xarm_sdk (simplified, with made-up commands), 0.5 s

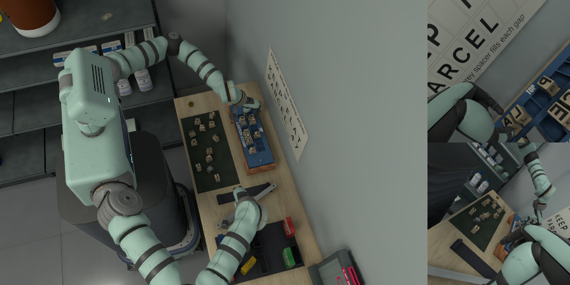R 398 -234 178, 0 0 -100, 9 100 0, 60, tips 13 -11 103, 13 88 104, 5 36 63. L 560 132 97, 0 0 -100, -100 2 0, 13, tips 12 -22 104, 13 -58 105, 5 -37 59. Base. Camera 276 -570 1321, 7 45 -89, 97 -24 -4
right.set_servo_cartesian([397.7, -234.4, 178.0, 179.7, 0.0, 175.1])
right.set_gripper_position(631)
right.move_thumb(12.7, -10.6, 103.2)
right.move_index(13.0, 87.6, 104.3)
right.move_middle(4.9, 36.2, 62.9)
left.set_servo_cartesian([560.0, 132.5, 97.3, -179.9, 0.0, -91.1])
left.set_gripper_position(134)
left.move_thumb(12.3, -21.9, 103.9)
left.move_index(12.9, -57.6, 105.1)
left.move_middle(5.1, -36.7, 59.1)
base.move(0.0, 0.0, 0.0)

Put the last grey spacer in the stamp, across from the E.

right.set_servo_cartesian([397.6, -234.3, 178.0, 179.7, 0.0, 175.1])
right.set_gripper_position(633)
right.move_thumb(12.6, -10.3, 103.3)
right.move_index(13.7, 89.0, 104.3)
right.move_middle(5.0, 36.2, 62.7)
left.set_servo_cartesian([518.2, 103.0, 109.1, -180.1, 0.3, -119.2])
left.set_gripper_position(170)
left.move_thumb(12.3, -19.0, 103.9)
left.move_index(12.8, -59.8, 105.0)
left.move_middle(5.5, -36.4, 62.1)
base.move(0.0, -0.2, 0.0)
